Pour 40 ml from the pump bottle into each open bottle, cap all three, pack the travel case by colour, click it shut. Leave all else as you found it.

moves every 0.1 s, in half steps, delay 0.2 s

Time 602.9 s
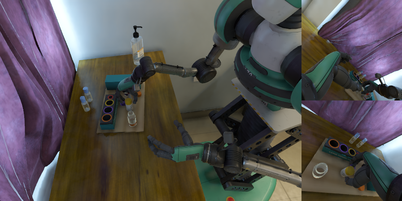C546 R467669419500600500403500525043t515518624i523578626m506573625r490540566l478539559e558657451 L506639351442500581581500558091t515506624i521400625m504400625r488399622l472400605e635650305

Rt500503500i500494500m500495500
Rt500504500i500494500m500495500
Ri500494500m500495500
Rt500504500i500493500m500495500
Rt500504500i500493500m500494500
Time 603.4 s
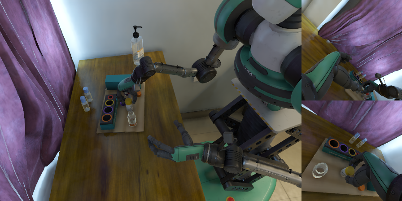C546 R467669419500600500403500525030t515523624i523569626m506566626r490540566l478539559e558657451 L506639351442500581581500558091t515506624i521400625m504400625r488399622l472400605e635650305

Rt500499500i500493499m500500499
Rt500504499i500497499m500498499
R502498501t501512497i499496498m500495497r500501498l501500498
R504476499t501516497i499496499m500494498r500500497
R511456499t501514497i499495498l501500497
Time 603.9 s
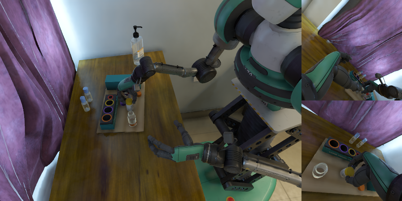C546 R467669419500600500403500525027t515522624i524564626m506563625r490540566l478539559e558657451 L506639351442500581581500558091t515506624i521400625m504400625r488399622l472400605e635650305

R538460492i499494498r500500497
R564480487i499493498m500493498r500500497l501500498
R553508490t501513497i499492498r500500497l500500498
R524526496t501515497m499492497r500500497l500500498
R506522500t501516496i499491498l500500498
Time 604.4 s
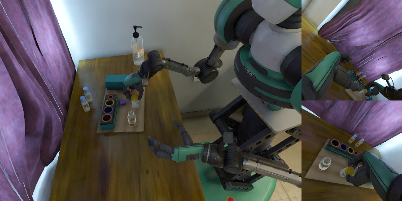C546 R477663417500600500403500525025t516525624i524565625m507563626r490540561l479539555e562658451 L506639351442500581581500558091t515506624i521400625m504400625r488399622l472400605e635650305

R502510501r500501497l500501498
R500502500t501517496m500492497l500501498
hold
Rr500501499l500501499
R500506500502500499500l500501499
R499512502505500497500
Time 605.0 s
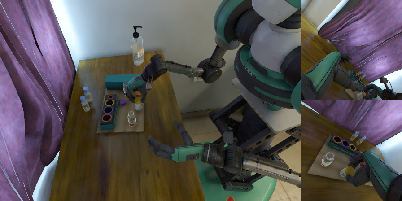C546 R478666417500600500403500525024t516525624i524565626m506563625r490540557l478541552e564658451 L506639351442500581581500558091t515506624i521400625m504400625r488399622l472400605e635650305

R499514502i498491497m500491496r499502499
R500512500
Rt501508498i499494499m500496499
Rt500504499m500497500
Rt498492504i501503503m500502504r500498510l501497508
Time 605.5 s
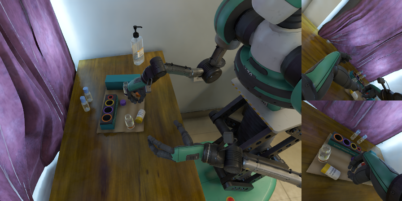C546 R478669417502600503403501525000t516540621i522556623m506554622r490542556l478542551e564658452 L506639351442500581581500558091t515506624i521400625m504400625r488399622l472400605e635650306

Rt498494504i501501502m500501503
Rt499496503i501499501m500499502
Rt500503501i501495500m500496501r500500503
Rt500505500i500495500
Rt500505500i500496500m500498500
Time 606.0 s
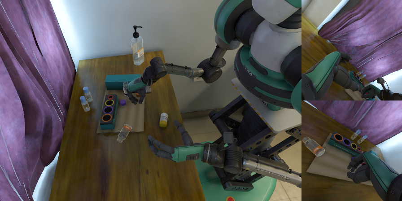C546 R478669417502600503403501525004t515536624i523556625m506554625r490541565l479538559e565658452 L506639351442500581581500558091t515506624i521400625m504400625r488399622l472400605e635650305

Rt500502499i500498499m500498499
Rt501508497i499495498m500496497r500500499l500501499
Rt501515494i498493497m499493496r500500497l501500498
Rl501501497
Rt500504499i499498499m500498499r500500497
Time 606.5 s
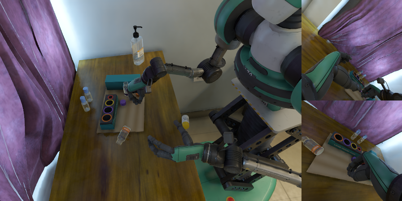C546 R478669417502600503403501525000t515541624i524550625m506550625r490540566l479539559e565658452 L506639351442500581581500558091t515506624i521400625m504400625r488399622l472400605e635650305

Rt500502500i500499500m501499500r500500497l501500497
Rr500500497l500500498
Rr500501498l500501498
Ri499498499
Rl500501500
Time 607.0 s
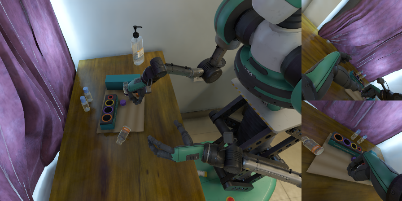C546 R478669417502600503403501525000t515542624i524551625m507550625r490540561l479539555e565658452 L506639351442500581581500558091t515506624i521400625m504400625r488399622l472400605e635650305

R500490500t500502499i499499499m499500499
R500466500t500492501i501509502m500510501r500500502l500500502
R507448510496494499500t500478501i503522502m500519501r500498503l500499504
R528442533490480499500t500473500i500523500m500528500r500498504l500500503
R548450557482464497500t500479499i500522499r500499503l500500502
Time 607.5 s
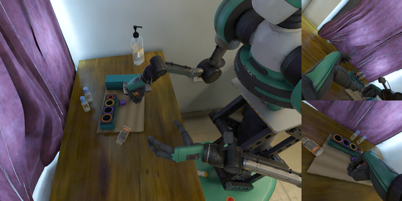C546 R478664417502600502403501524002t515538625i524555626m506555625r490541561l478540555e562658451 L506639351442500581581500558091t515506624i521400625m504400625r488399622l472400605e635650305

R561464573476456497500i498512498l500500502
R565476578473452499500r500501502
R569488579475452501500
R569496579474452503500l501499501
R569500579472452505500e577484530
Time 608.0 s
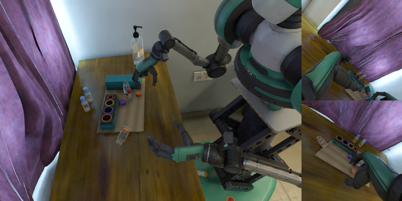C546 R491654432504599487400503492052t515514624i524580625m506580625r490540565l478540559e575658461 L506639351442500581581500558091t515506624i521400625m504400625r488399622l472400605e635650305

R567500579471452507500e564480530
R565500578473456507500
R559502570475462508500e538480527
R544504552482470505500e533474538
R526502532489480503500e521476535
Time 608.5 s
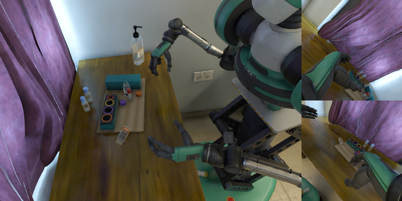C546 R512653454509593465416488447053t515513624i523580625m506580625r490540566l479539560e597653470 L506639351442500581581500558091t515506624i521400625m504400625r488399622l472400605e635650305

R512500516e510488517
R503500503498498499500e503498505
hold
hold
R526506505499494496500e519490505 L495486496
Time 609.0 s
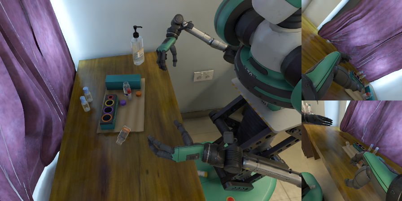C546 R517653460511591459423482439053t515513624i523580625m506580625r490540566l479539560e600649474 L506639351442500581581500558091t515506624i521400625m504400625r488399622l472400605e635650305

R554510509498488493500e546474515 L489472495
R574510510498484493500e564458522 L484460491
R582512512498480493500e569450521 L480454490
R586514513496480491500e569442521 L476450489
R586516511494480490500e560450508 L476448489
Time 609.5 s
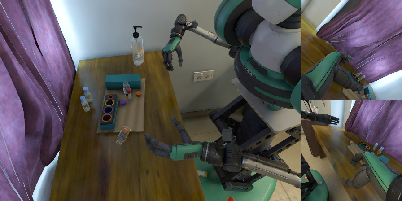C546 R529655461519590460429484431053t515513624i523580625m506580625r490540566l479539560e613641478 L503632349442500581581500558091t515506624i521400625m504400625r488399622l472400605e630651304

R583524507497478489500 L477448487
R579532499497476487500 L477448487
R572546493496476484500 L477450487
R566556487496476484500e523462515 L476448489
R559562483497476482500e514462525 L476448489
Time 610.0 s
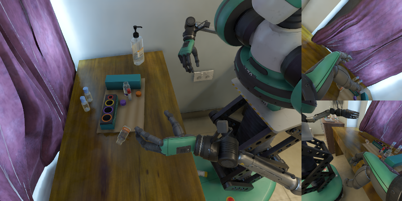C546 R550661463534586463441488420053t515513624i523580625m506580625r490540566l479539560e624633478 L497620346442500581581500558091t515506624i521400625m504400625r488399622l472400605e621652302

R553568480497476481500 L474448489
R545574479497478482500 L475448487
R538578482499480483500 L477448487
R530580483500482485500 L477448487
R518584486499484487500 L476448489
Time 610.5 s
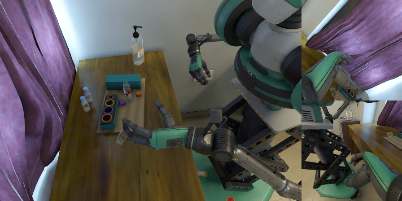C546 R568681458557576470460493408053t515513624i523580625m506580625r490540566l479539560e625628481 L490604343442500581581500558091t515506624i521400625m504400625r488399622l472400605e605652299

R509588490501488488500 L476448489
R502590492501490488500 L476450489e452478485
R500590492501490490500 L478452488e457478484
R500584492502490492500 L482458489
R500568494502492492500 L486468492
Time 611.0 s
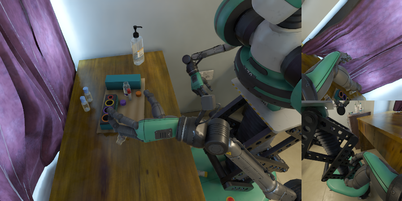C546 R572705456570568478472497404053t515513624i523580625m506580625r490540566l479539560e613637483 L483590340442500581581500558091t515506624i521400625m504400625r488399622l472400605e591647295

R499550496502494494500 L489476495
R501526498
R500506500 L500496500
hold
hold
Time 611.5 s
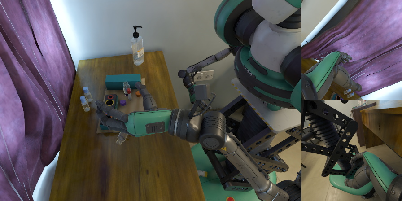C546 R572719455575564482477500403053t515513624i523580625m506580625r490540566l479539560e606643482 L480584338442500581581500558091t515506624i521400625m504400625r488399622l472400605e586644294

R500500500
hold
R500502500 L500504500
R500510500e499508502 L498514499e495518509
R502522501e498518506 L498526499e492536514
R502534501501500498500e498526508 L496538499501500498500e487552515
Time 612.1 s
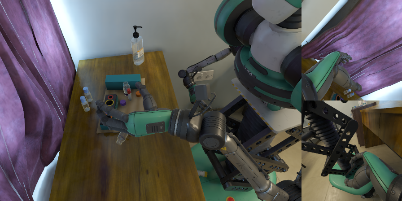C546 R572719455575564482477500403053t515513624i523580625m506580625r490540566l479539560e606643482 L480584338442500581581500558091t515506624i521400625m504400625r488399622l472400605e586645294

R502542501e495534505 L496544499e487558515
R502550501e493538502 L498552499e491562516
R500550500e491538502 L500552500e494560513
R500544500e493536502 L500546500500500500500e491556510
R500540500e495534503 L500540500e488554507
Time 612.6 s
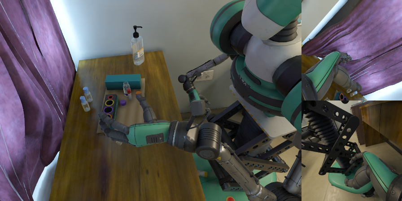C546 R573729455575563482477500403053t515513624i523580625m506580625r490540566l479539560e604650483 L479596338442500581581499558091t515506624i521400625m504400625r488399622l472400605e585658299

R500540500e495534503 L500540500e486552504
R500538500e498534501 L500538500e484552504
R502540501e496536501 L500540500e484554504
R502542501e496536501 L500540500e484554504
R500542500e494536500 L500540500e484554504
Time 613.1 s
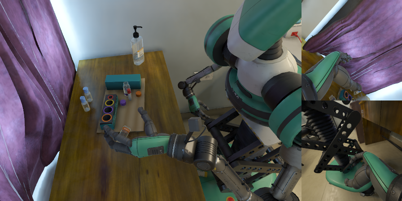C546 R573742455575564483477500403053t515513624i523580625m506580625r490540566l479539560e602662483 L479609338442500581581499558091t515506624i521400625m504400625r488399622l472400605e581676301

R500536500e496534501 L500538500e481552503
R500540500e495534503 L500540500e481554503
R500540500e495534503 L500538500e478556504
R498540499e496536501 L502538501e476556504
R500540500e496536501 L502538501e474556503
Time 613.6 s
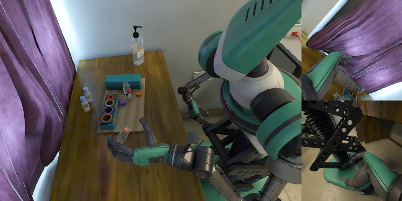C546 R573753455575564483477500403053t515513624i523580625m506580625r490540566l479539560e601670484 L479620338441500581581499559091t515506624i521400625m504400625r488399622l472400605e577688302

R498542499e493536502 L502538501e474558505
R498538499e493532502 L502532501e469556506
R498530499e497528503 L501524502e458554515
R498518499e499518502 L499518502e462542516
R498508499499500502500e501506502 L500510500e481522507
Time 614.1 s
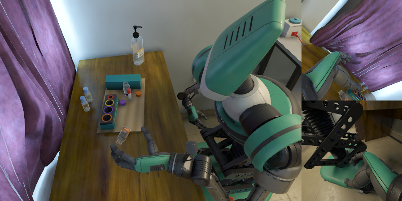C546 R573764455575564483477500403053t515513624i523580625m506580625r490540566l479539560e599679484 L480630338441500581581499559091t515506624i521400625m504400625r488399622l472400605e570704303

hold
R502500501
hold
hold
R493524496499500498500 L498504499
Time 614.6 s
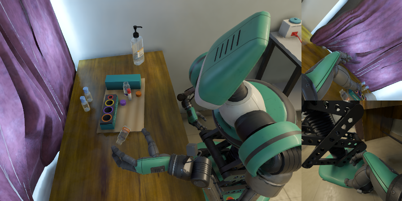C546 R572766454574564483477500403053t515513624i523580625m506580625r490540566l479539560e599682485 L480632338442500581581499558091t515506624i521400625m504400625r488399622l472400605e565709305

R484548489500500494500
R475564485500500492500
R470570479498500491500
R462566471498500493500
R454554462499500496500
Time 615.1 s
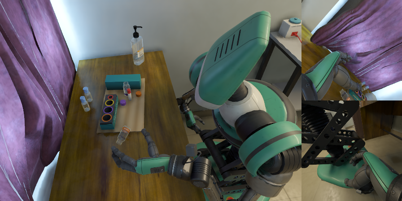C546 R568777452578560482477500403053t515513624i523580625m506580625r490540566l479539560e589693482 L480632338442500581581499558091t515506624i521400625m504400625r488399622l472400605e565709305

R450538455501500498500
R449526451
R447518450
R448514448
R451514445
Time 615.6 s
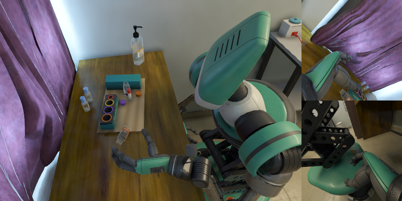C546 R556788440580557481477500403053t515513624i523580625m506580625r490540566l479539560e576705474 L480632338442500581581499558091t515506624i521400625m504400625r488399622l472400605e565709305

R454512442
R465510438
R474508437
R485506434
R494504434
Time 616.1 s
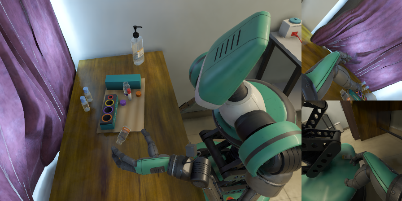C546 R544791426580557481477500403053t515513624i523580625m506580625r490540566l479539560e569710467 L479633338442500581581499558091t515506624i521400625m504400625r488399622l472400605e565710305

R502504434
R509504438
R515504446
R520504452
R520502460
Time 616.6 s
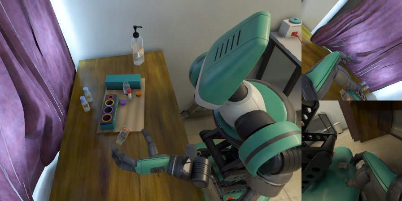C546 R543793407580557481477500403053t515513624i523580625m506580625r490540566l479539560e568714458 L480633338442500581581499558091t515506624i521400625m504400625r488399622l472400605e565710305

R518502466
R512502480
hold
hold
hold
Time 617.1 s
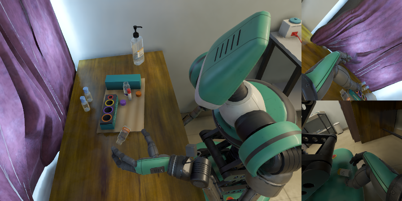C546 R547794399580557481477500403053t515513624i523580625m506580625r490540566l479539560e570714455 L480633338442500581581499558091t515506624i521400625m504400625r488399622l472400605e565710305

hold
hold
R499500502
R499498504
R499498502
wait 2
R511512491
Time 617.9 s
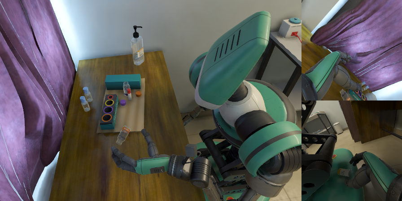C546 R547794399580557481476500403053t515513624i523580625m506580625r490540566l479539560e570714456 L480633338442500581581499558091t515506624i521400625m504400625r488399622l472400605e565710305

R524524482
R528530481
R527528485e498502491
R526526489e494500500
R522524494e496500501
